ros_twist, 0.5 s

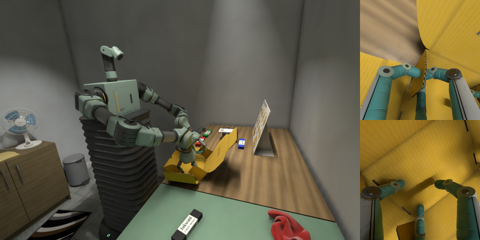R 515 -29 23, -2 27 -96, 84 53 13, 70, tips 0 -44 146, 37 21 145, -37 22 145. L 547 142 54, 62 -1 -79, 68 -50 54, 2, tips 0 9 132, 13 0 130, -5 0 132. Base. Camera 836 -792 561, -41 87 -28, 91 41 -7

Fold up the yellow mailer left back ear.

right_twist: {linear: {x: 0.000, y: 0.000, z: 0.000}, angular: {x: 0.00, y: 0.00, z: 0.00}}
right_gripper: {position: 0.078}
right_thumb: {thumb_x: 0.000, thumb_y: 0.002, thumb_z: 0.001}
right_index: {index_x: 0.000, index_y: 0.000, index_z: 0.000}
right_middle: {middle_x: -0.002, middle_y: 0.000, middle_z: -0.001}
left_twist: {linear: {x: -0.001, y: -0.001, z: -0.018}, angular: {x: 0.01, y: -0.01, z: 0.00}}
left_gripper: {position: 0.007}
left_thumb: {thumb_x: 0.000, thumb_y: 0.000, thumb_z: 0.000}
left_index: {index_x: 0.000, index_y: 0.000, index_z: 0.000}
left_middle: {middle_x: 0.000, middle_y: 0.000, middle_z: 0.000}
cmd_vel: {linear: {x: 0.000, y: 0.000}, angular: {z: 0.000}}
